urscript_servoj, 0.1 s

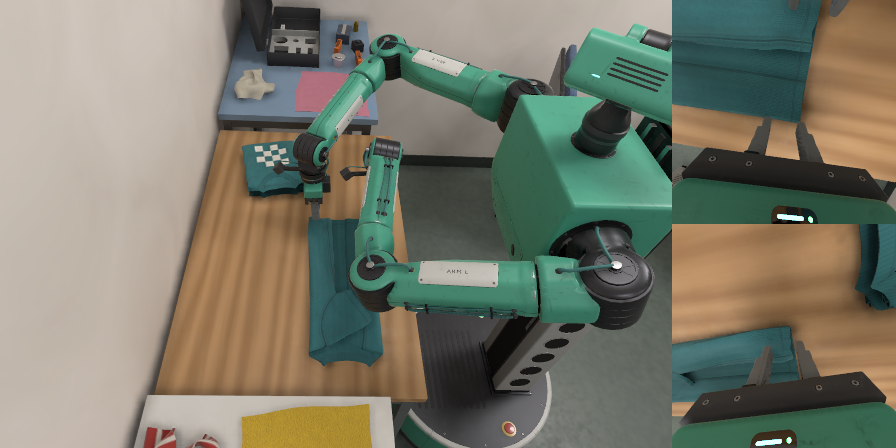R joints 86 44 -102 100 -89 74 55, 565 -207 55, -9 9 -99, 1 -100 -9, 34. L joints 70 -11 -90 90 66 -99 97, 415 -195 60, 9 9 -99, -3 -100 -9, 36. Torso joints 627. Base. Camera 566 645 999, -5 -65 -76, -100 1 5
servoj([1.4924, 0.7683, -1.7835, 1.7535, -1.5588, 1.2925, 0.9623]) # right
rq_move(175) # right
servoj([1.2188, -0.1871, -1.5700, 1.5621, 1.1480, -1.7349, 1.6959]) # left
rq_move(171) # left
set_torso([0.627])
set_base([0.000, 0.000, 0.0000])

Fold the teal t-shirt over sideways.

servoj([1.4908, 0.7707, -1.7824, 1.7548, -1.5605, 1.2878, 0.9689]) # right
servoj([1.2150, -0.1962, -1.5727, 1.5505, 1.1387, -1.7331, 1.7117]) # left
set_base([0.000, 0.000, -0.0002])
